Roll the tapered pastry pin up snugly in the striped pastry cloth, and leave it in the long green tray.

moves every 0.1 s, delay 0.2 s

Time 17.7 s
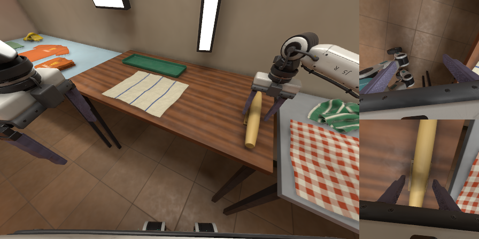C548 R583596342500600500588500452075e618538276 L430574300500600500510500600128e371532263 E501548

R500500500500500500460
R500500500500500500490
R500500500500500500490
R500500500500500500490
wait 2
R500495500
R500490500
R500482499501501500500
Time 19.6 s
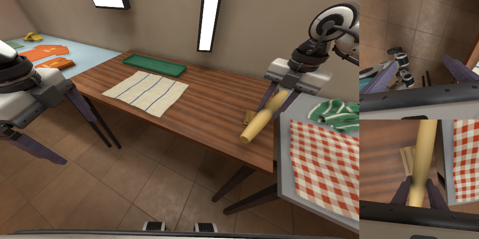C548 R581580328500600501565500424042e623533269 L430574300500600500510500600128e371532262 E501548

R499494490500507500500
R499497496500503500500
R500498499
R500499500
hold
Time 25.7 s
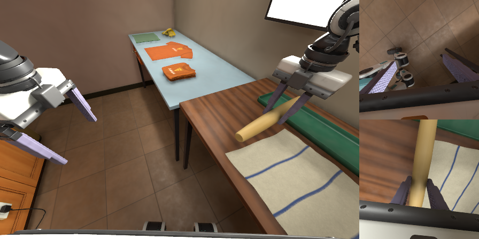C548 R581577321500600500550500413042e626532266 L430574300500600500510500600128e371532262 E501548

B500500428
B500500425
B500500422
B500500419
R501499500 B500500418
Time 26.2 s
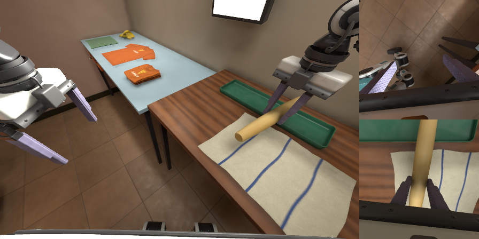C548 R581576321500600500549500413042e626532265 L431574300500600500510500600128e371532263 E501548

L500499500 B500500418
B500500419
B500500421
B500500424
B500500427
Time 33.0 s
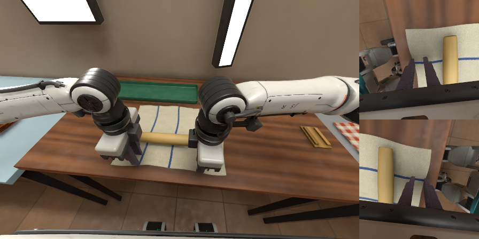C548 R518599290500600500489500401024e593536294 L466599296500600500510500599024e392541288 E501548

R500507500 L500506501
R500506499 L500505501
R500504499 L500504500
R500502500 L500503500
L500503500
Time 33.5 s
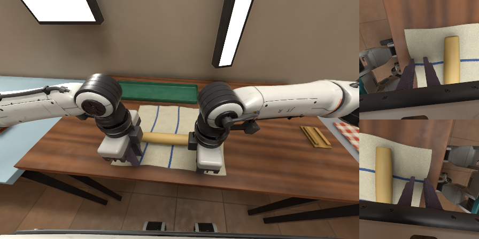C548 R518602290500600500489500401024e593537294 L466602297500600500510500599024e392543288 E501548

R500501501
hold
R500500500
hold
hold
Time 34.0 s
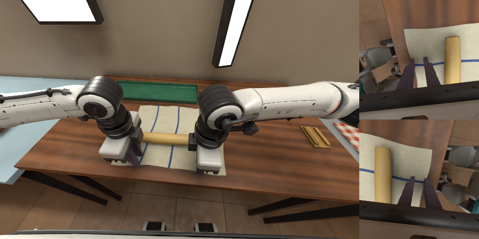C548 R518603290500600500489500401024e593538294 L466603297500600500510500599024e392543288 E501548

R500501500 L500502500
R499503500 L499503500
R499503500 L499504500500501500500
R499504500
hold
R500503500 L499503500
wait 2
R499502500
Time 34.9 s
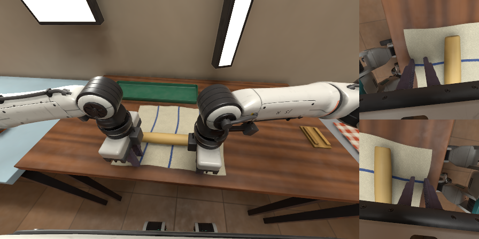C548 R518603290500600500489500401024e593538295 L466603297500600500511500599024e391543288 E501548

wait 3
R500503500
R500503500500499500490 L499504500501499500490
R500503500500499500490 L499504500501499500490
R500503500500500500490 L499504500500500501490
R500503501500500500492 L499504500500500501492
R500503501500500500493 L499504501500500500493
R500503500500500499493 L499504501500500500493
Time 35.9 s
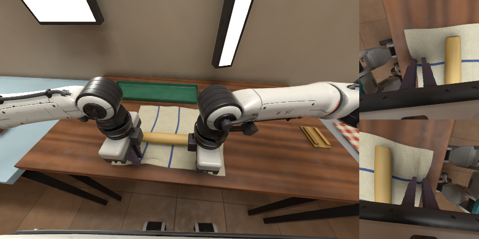C548 R518603290500600500490500400015e593538295 L466603297500600500510500599014e391543288 E501548

R500503500500500499494 L499504501500500500493
L499504501500500500493
hold
hold
hold
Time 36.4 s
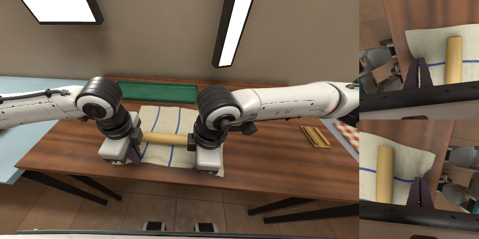C548 R518603290500600501490501400003e592538295 L466603297500600500510500599005e391543288 E501548

hold
hold
hold
hold
hold
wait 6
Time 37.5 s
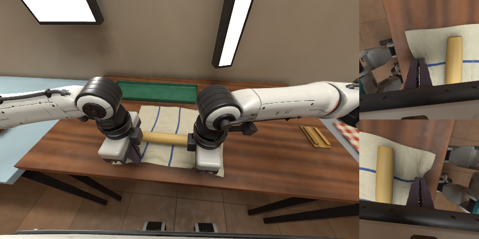C548 R517603290500600501490501400003e592538295 L466603297500600500510500599004e391543288 E501548

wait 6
L499504501500500500495
hold
hold
hold
hold
hold
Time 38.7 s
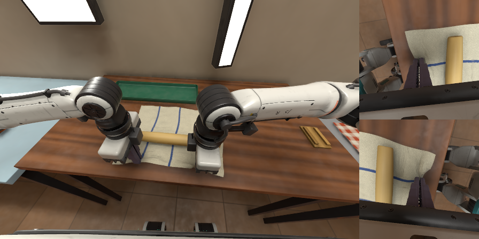C548 R517603290500600501490501400003e592538295 L466603297500600500511500599000e391543288 E501548

hold
hold
hold
hold
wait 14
L499502501
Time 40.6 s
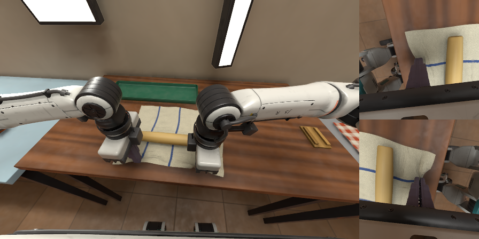C548 R517603290500600501490501400003e592538295 L466603297500600500511500599000e391543288 E501548

L499500502
L500498502
L500496502500500501526
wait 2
L500500500
hold
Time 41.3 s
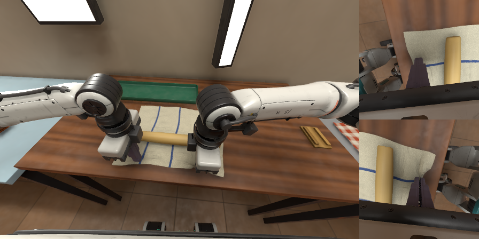C548 R518603290500600501490501400003e592538295 L465601297499600500511500599000e392542288 E501548

hold
hold
hold
L500505500
L500508500500500500474
L500506500
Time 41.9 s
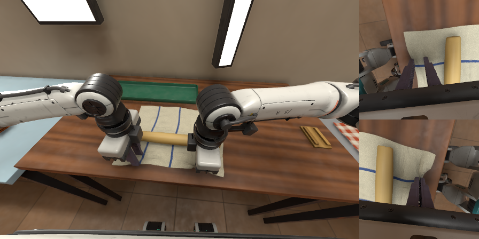C548 R518603290500600501490501400003e592538295 L466601297499600500511500599026e392542288 E501548

hold
hold
hold
hold
hold
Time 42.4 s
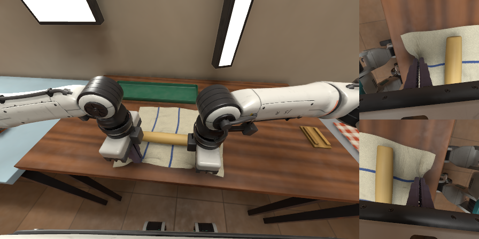C548 R518603290500600501490501400003e592538295 L466603297500600500511500599002e392543288 E501548

hold
R501499502498500500500 L500500501499500500500
R501493505497500500500 L500494502497500500500
R501484510495500501500 L500485506495499501500
R502478514493500501500 L500477510493500501500
R502477517491500500500 L501476514491500501500
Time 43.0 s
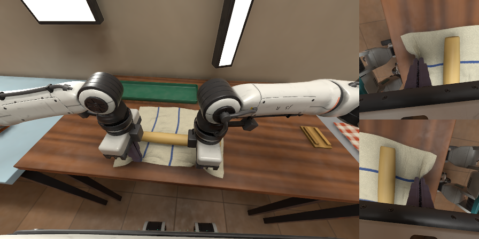C548 R518600291500600498490498401003e593537294 L466601298499600497510503599002e392543288 E501548

R501478519490500500500 L502478518490500501500e514484511
R502480522489500501500 L502481522489500501500
R503484525489500501500 L503484525489500501500
R503491527489500501500 L503490527489500501500
R502497528489500501500e492501503 L502495529490500501500e522472511
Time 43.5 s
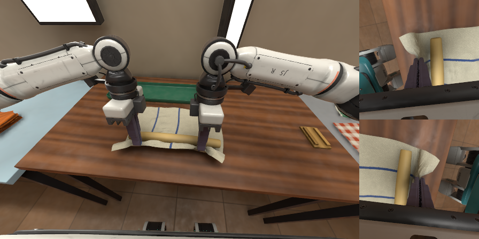C548 R519589302498598479490479403003e592534295 L467589307498598478510522597002e398537294 E501548

R502503528490500501500e483494506 L502503529491500501500e523471510
R502508528492500500500e481492506 L502507529493499501500e527485511
R502511526494500500500e481495505 L501513525494500501500e525500510
R502513522495500500500e483500505 L501513522496500500500e523505509
R502511517 L502512517497500500500
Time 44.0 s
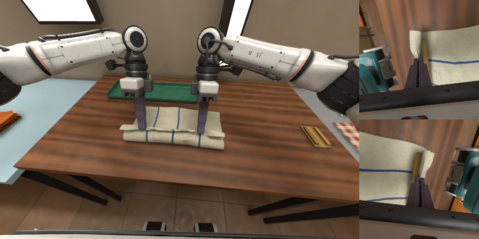C548 R520589317496592461491460409003e584532298 L468589322496592461509540591002e412528300 E501548

R502508512499500500500 L501509512
R501505507 L500505507
R500503504500500500516 L500502503500500500517
L500501501
R500501501 L500501501
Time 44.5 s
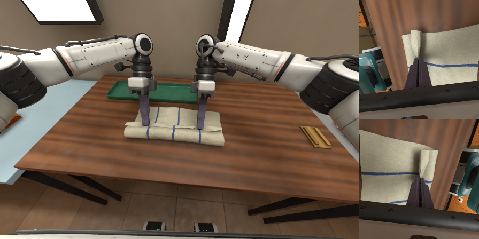C548 R521593324496590456491456411003e577533300 L469594330496590457509543590002e421530303 E501548

R500500501
hold
hold
hold
hold
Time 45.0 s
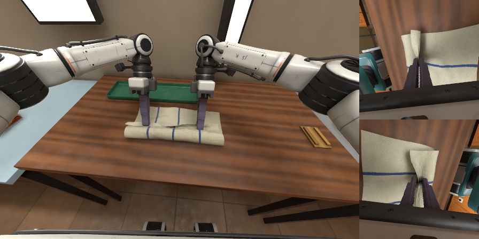C548 R521594325496590456491456410019e576533300 L469594330496590457509543590014e422531303 E501548

hold
hold
hold
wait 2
R500495503 L501495503
R502489505501500500524 L501489505
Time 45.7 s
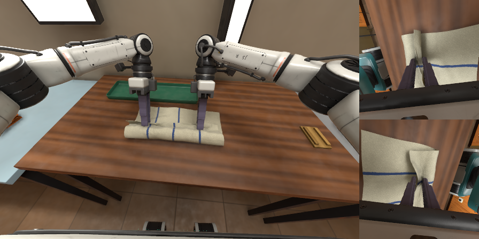C548 R521594325496590457491456410019e576533300 L469594330496590457509543590019e422531303 E501548

R507483506502500500500e504486499 L502485507502502501500e508486500
R515480505503500500540e511480496 L503485507505505502500e507481500
R524481502505500500540e524481493 L504490504508509504500e506482499
R532485499507500499540 L504497501510512504500e500487498
R536487497508500499540 L505499500511513505500e500489498
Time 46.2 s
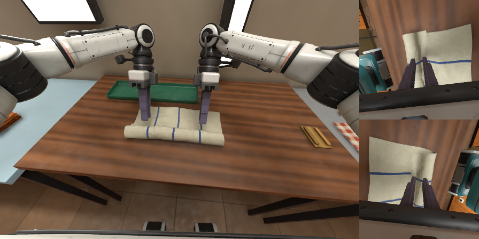C548 R525587327496591459491459409027e578527299 L470588333493591460512540591019e425525303 E501548

R536487497508500499540 L505500499511513505500e499488497
R537487497508500499524 L505500499511513505500
R536486496507500499521 L505500499511513504500
R536487496507500499500 L506500499511513504500
R534488497507500499500 L506499500512513505503
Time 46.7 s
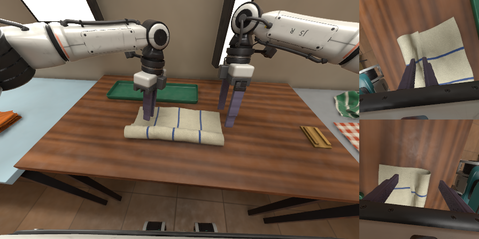C548 R544579325497596473491473404111e598521290 L472587333477596483531523592019e425518302 E501548

R527490498506500499500 L507499500512513505500
R519493498504500500500 L507499500511513504510
R510497499 L507499500511513504500
R503499500 L507498499511513505521
L507498499511513505500
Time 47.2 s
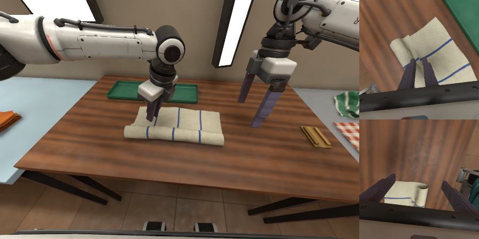C548 R559573324498599485490485402127e612519280 L476587332469594512552507585023e426514301 E501548

L507498500511513505514
L507498500511513505500
L508498499511513505513e508490498
L508498499511513504500
L509498499511514505514
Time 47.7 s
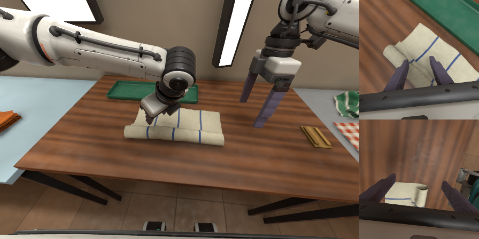C548 R560573324498599485490485402127e612519280 L480586332467586540572496569058e429510301 E501548

L509497499511513505500
L509497499511513505514
L509498499511513504500
L509498499512513505514
L509499498512513505500
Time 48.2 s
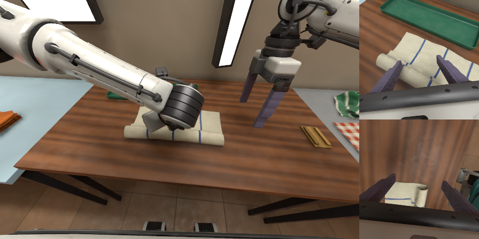C548 R560573324498599485490485402127e612519280 L485584331474572564588490547099e434506300 E501548

L509499498511513505511
L509499498511513505500
L510500498511513505504
L511502497511513505500
L511503497511513505500
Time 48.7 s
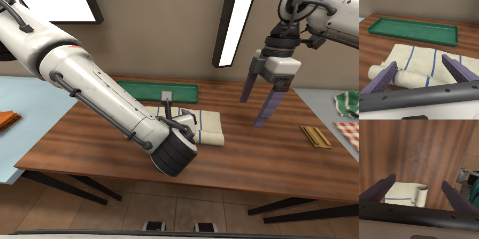C548 R560573324498599485490485402127e612519280 L489584330487553584597491521124e442505300 E501548

L510506497511513504500
L509508497511512504500
L508507497508509503500
L506505498505506502500
L502503499502503502500
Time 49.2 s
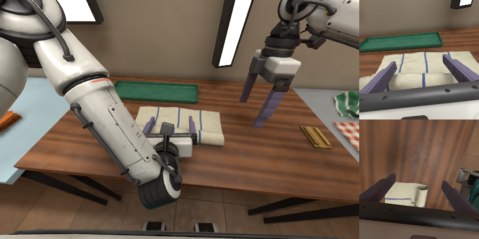C548 R560573324498599485490485402127e612519280 L495586329505534594600497495128e453509300 E501548

L500501500501501501500
hold
hold
L500504499
L500508498
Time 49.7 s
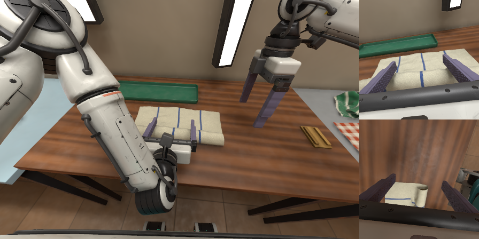C548 R560573324498599485490485402127e612519280 L497587328510529595599500489128e457510300 E501548

L500509497
L500508498
L500506505
L501505513
L502507523e494494500
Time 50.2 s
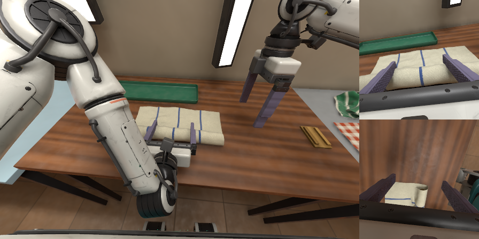C548 R560573324498599485490485402127e612519280 L497591327510529595599500490128e459514300 E501548

L503508532e491495501
L503509537e481504505
L503510539e471514509
L503510540e469519509
L502510540e472521507
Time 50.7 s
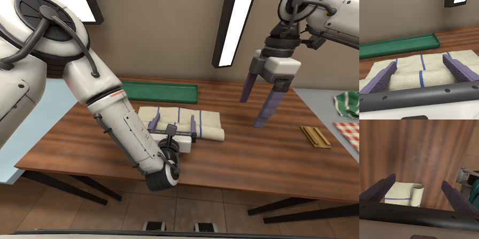C548 R560573324498599486490485402127e612519280 L498593341510528595599500490128e454513301 E501548

L503510539e474525506
L502509536e476527505
L501507527e482523503
L501505518e486518501
Re499498500 L501500510e489512501
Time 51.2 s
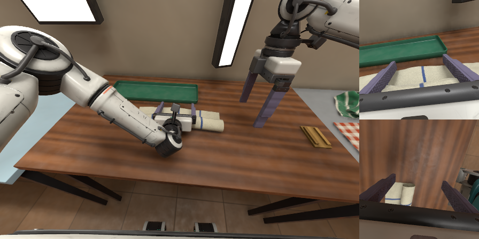C548 R560573324498599486490485402127e612519280 L500596362510530595599500490128e440524305 E501548

L500494503e491505500
L498488490503500499500
L498485476505500499500
L497483462507500499500
L496485454508500500500
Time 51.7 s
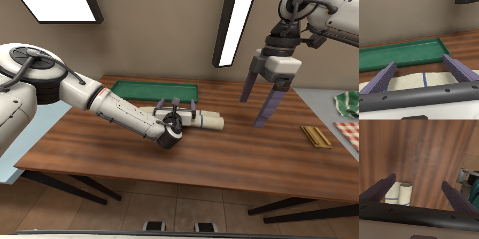C548 R560573324498599485490485402127e612518279 L500594365510529595599500490128e435528305 E501548

L496490457507500500500
L497496466506500499500
L498503481
L500508494
L501507506
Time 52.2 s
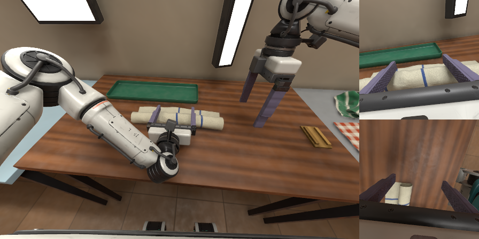C548 R560573324498599485490485402127e612518279 L498588344511517598599499489128e437531305 E501548

L502506515
L502506527e497494500
L503507537e496496499
L504508543499500500500e489508500
L504508544e487513500
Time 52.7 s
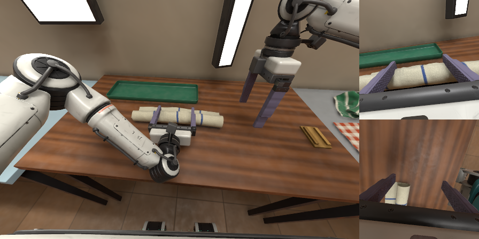C548 R560574324498599485490485402127e612519280 L499590349511515598599499489128e438533306 E501548

Re500499500 L504510544e489516499
L504510544e493516499
L503510543e502509500
L503509540
L503508531
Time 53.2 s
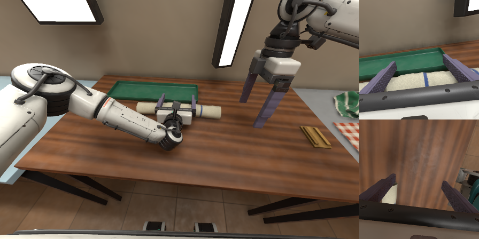C548 R560573324498599486490485402127e612519280 L501591373510515598600500490128e434538305 E501548

L502508521
L501506510
L500506503
hold
hold
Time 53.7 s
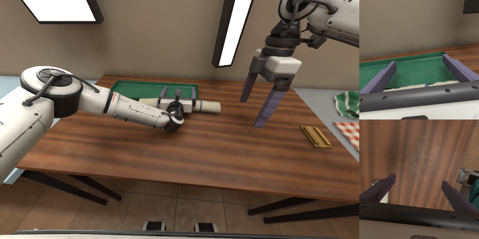C548 R560573324498599486490485402127e612518280 L503592388510516598599500490128e436538306 E501548

L499502500
L499498499501500500490
L499491499501499499500
L499484499499498497490
L499483496496496494500
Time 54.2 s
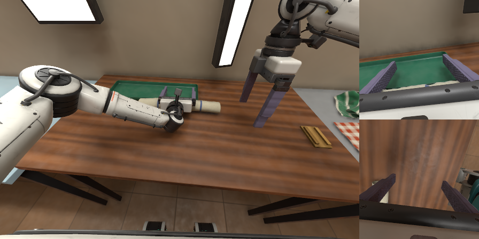C548 R560573324498599485490485402127e612518279 L503592387510517598599500490128e436538305 E501548

L498485494494493492468
L498489492492491490500
L497492491490489489465
L497494491490489489500
L498494491491489489468
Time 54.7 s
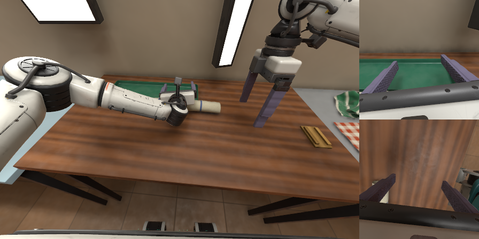C548 R560573324498599485490485402127e612518279 L502584385503525597599488500118e435534305 E501548

L498495490491489489500e504493500
L498495490491490489500e502495500
L498495490490490488500e501497500
L497497490490489488500
L498497490491489489500
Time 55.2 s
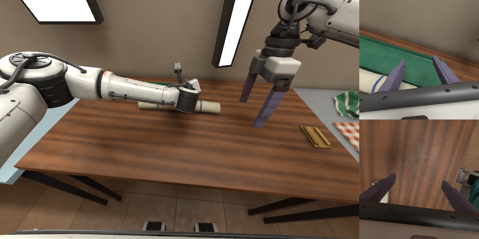C548 R560573324498599485490485402127e612519279 L501581379491543590592469524073e436531305 E501548

L499499489490489489500
L498500489490489489500
L498501489491489489500
L499502489491490489500
L499502489490490488500
